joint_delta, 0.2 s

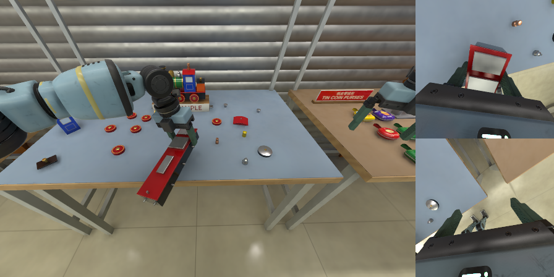R joints 142 60 -99 78 -82 100 -144, 560 -461 180, 0 0 -100, -32 -95 0, 110. L joints 129 28 -96 84 104 -77 37, 585 99 93, 0 -23 -97, -30 -93 22, 67. Torso joints 321. Base. Camera 224 3 446, 73 3 -69, 4 -100 0

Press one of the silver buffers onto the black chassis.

R500500500501500500500500 L501536509538516511645490
